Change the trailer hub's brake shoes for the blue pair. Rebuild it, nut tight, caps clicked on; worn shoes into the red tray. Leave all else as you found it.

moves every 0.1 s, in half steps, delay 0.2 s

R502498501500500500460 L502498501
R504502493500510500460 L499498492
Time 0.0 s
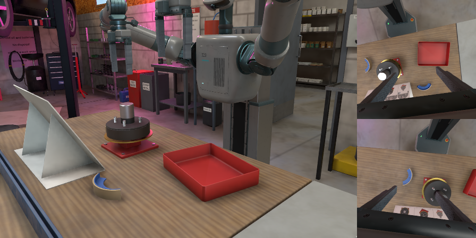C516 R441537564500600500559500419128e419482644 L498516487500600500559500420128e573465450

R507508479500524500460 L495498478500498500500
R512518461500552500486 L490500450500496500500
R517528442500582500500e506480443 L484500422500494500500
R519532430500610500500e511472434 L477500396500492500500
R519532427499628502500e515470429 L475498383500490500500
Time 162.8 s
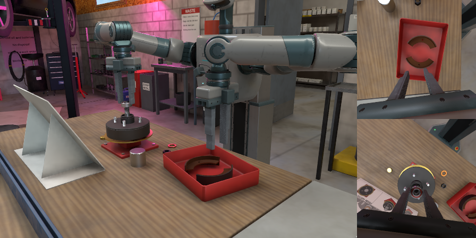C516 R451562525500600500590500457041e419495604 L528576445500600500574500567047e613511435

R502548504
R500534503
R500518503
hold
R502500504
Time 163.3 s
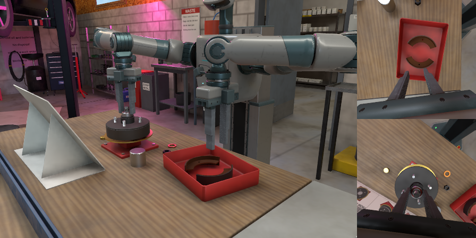C516 R451572525500600500590500457041e418501604 L528576445500600500574500567047e613511435

hold
hold
R502500504500500500517
hold
hold
R500498503
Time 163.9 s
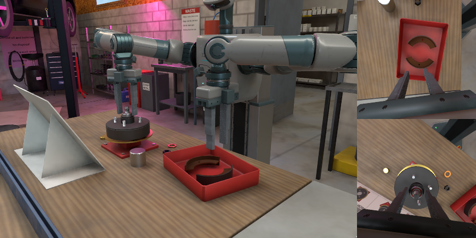C516 R451572525500600500590500457058e418501604 L528576445500600500574500567047e613511435

R500488503
R500472503
R502450501e507468501
R505430504
R524424502
R556434502
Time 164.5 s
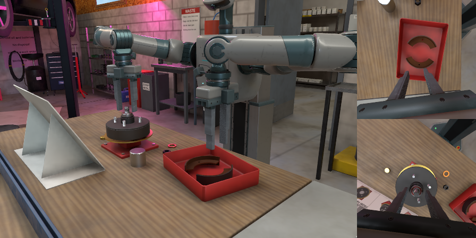C516 R451567525500600500590500457058e418499604 L528576445500600500574500567047e613511435

R585454501
R598476501
R598504501
R595538501500500500500e519502448 L500498503
R594566503
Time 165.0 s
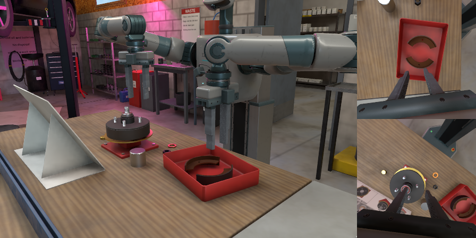C516 R465556525500600500590500457058e422490600 L528576445500600500574500567047e613511435

R597582502
R598588501
R594586500
R577586501
R550590502e513550456
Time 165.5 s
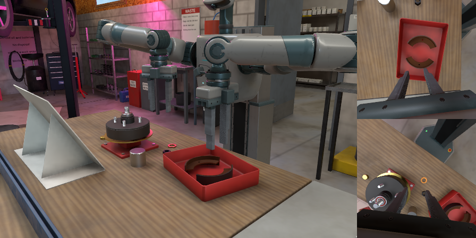C516 R486572525499600500590501457058e427494587 L528576445500600500574500567047e613511435

R523600504
R507610504
R502604504
R500584503
R500554503
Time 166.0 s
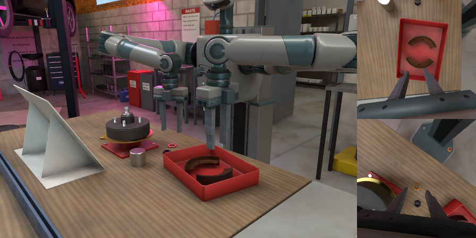C516 R494593525500600501590501457058e430505577 L528576445500600500574500567047e612511435

hold
hold
hold
hold
R499508502
R500518500
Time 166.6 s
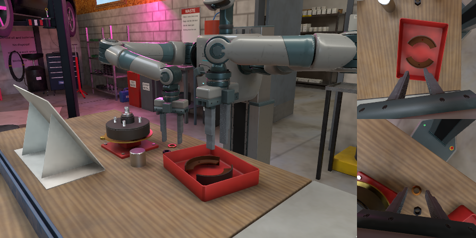C516 R494603525500600500590500457058e429514575 L528576445500600500574500567047e613511435

R502524501
R502522501
R500514503
hold
hold
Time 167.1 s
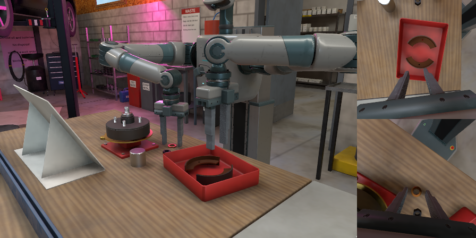C516 R494606525500600500590500457058e429517575 L528576445500600500574500567047e613511435

hold
hold
R500498503500500500460
R500498503500500500460
R500500503500500500460
R500500503500500500490
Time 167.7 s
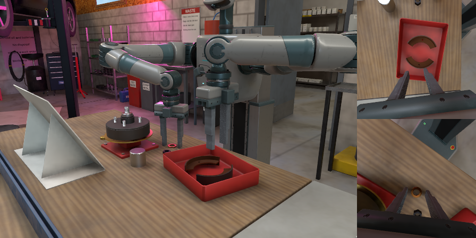C516 R494607525500600500590500457052e429517575 L528576445500600500574500567047e613511435

R500496503500500500490
R500482503500500500490
R500462503
R500430503
R502404501e502430510
R502388501
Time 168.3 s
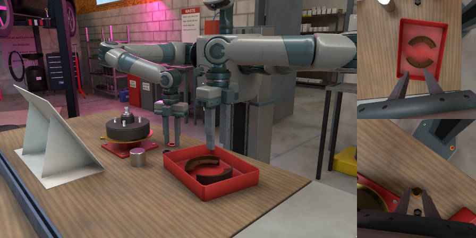C516 R494605525500600500590500457035e429516575 L528576445500600500574500567047e613511435

R497386503
R479400503
R458416504500500500500
R432422503
R417420506
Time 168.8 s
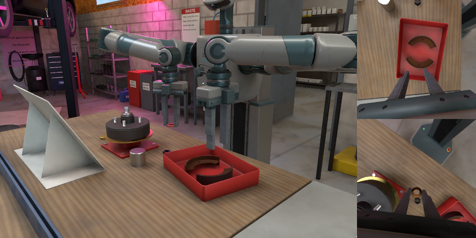C516 R493583525500600500590500457035e429501579 L528576445500600500574500567047e613511435

R407416506
R407418506e479466566
R405430505e483472558
R405446505
R401474506
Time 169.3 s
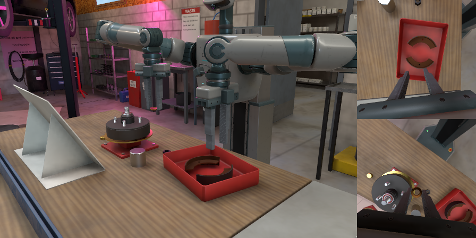C516 R476566525500600500590500457035e424493593 L528576445500600500574500567047e613511435

R402498505
R415512505
R438512503
R466508503
hold
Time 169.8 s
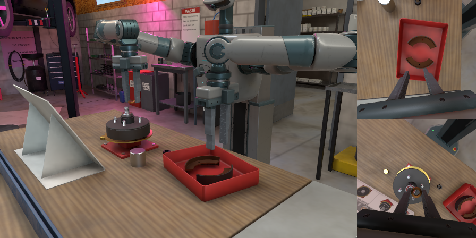C516 R455561525500600500590500457035e420493603 L528576445500600500574500567047e613511435

hold
hold
R502506504
R502516504
R502530504
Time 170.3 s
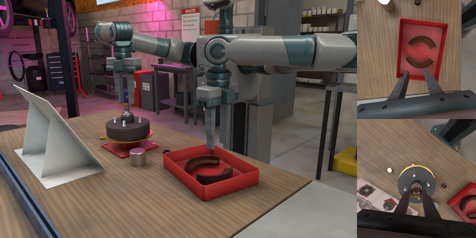C516 R451562525500600500590500457035e419495604 L528576445500600500574500567047e613511435

R502538501
R502538501e497520495
R500532503e497516497
R500520503
R500508503
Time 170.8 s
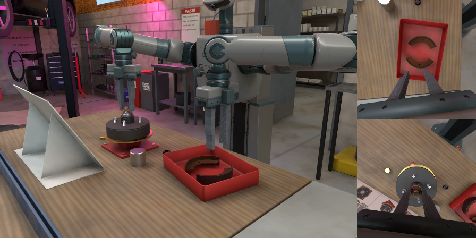C516 R451569525500600500590500457035e418498604 L528576445500600500574500567047e613511435

hold
hold
R500500503500500500513
hold
hold
hold
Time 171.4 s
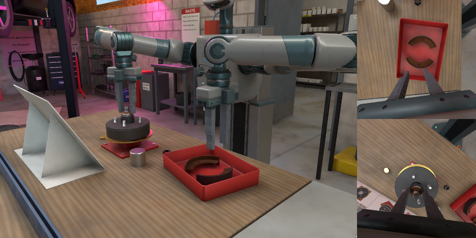C516 R451571525500600500590500457048e418499604 L528576445500600500574500567047e613511435

R502488504
R502474504
R503452503
R506434499
R525430489
R552440475
